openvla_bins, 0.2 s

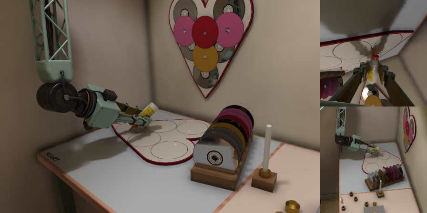R -66 40 938, 65 20 74, -51 -61 61, 35. Camera 411, -6 -94 -32

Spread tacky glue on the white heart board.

120 130 143 138 130 131 38
